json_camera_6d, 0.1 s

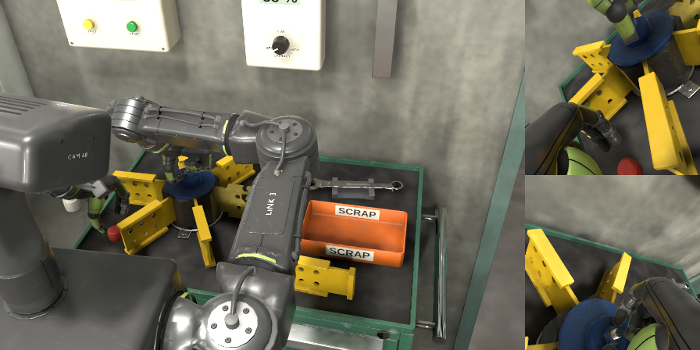R -149 4 1145, 5 78 62, 73 -45 51, 12, tips 17 28 106, 17 66 108, 7 43 74, -10 40 66, -22 39 59. L -305 88 1129, 6 78 62, -41 59 -70, 42, tips 15 -18 124, 24 -76 125, 6 -75 125, -10 -40 66, -22 -39 59. Base. Camera 1762, -6 -79 -62
{"right": {"position": [-0.149, 0.004, 1.145], "rotation": [-0.677, -0.433, 0.596, 0.735, -0.449, 0.508], "gripper": 0.012, "thumb": [0.017, 0.028, 0.106], "index": [0.017, 0.066, 0.108], "middle": [0.007, 0.043, 0.074], "ring": [-0.010, 0.040, 0.066], "little": [-0.022, 0.039, 0.059]}, "left": {"position": [-0.305, 0.088, 1.129], "rotation": [0.910, 0.215, -0.354, -0.410, 0.585, -0.699], "gripper": 0.042, "thumb": [0.015, -0.018, 0.124], "index": [0.024, -0.076, 0.125], "middle": [0.006, -0.075, 0.125], "ring": [-0.010, -0.040, 0.066], "little": [-0.022, -0.039, 0.059]}, "base": [0.000, 0.000, 0.000]}

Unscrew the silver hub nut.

{"right": {"position": [-0.153, 0.003, 1.144], "rotation": [-0.294, -0.585, 0.756, 0.954, -0.224, 0.198], "gripper": 0.007, "thumb": [0.017, 0.033, 0.106], "index": [0.018, 0.061, 0.108], "middle": [0.007, 0.043, 0.074], "ring": [-0.010, 0.041, 0.065], "little": [-0.021, 0.039, 0.059]}, "left": {"position": [-0.307, 0.088, 1.129], "rotation": [0.910, 0.214, -0.355, -0.410, 0.586, -0.699], "gripper": 0.042, "thumb": [0.015, -0.019, 0.124], "index": [0.024, -0.075, 0.125], "middle": [0.006, -0.075, 0.125], "ring": [-0.010, -0.040, 0.066], "little": [-0.022, -0.040, 0.059]}, "base": [0.000, 0.000, 0.000]}
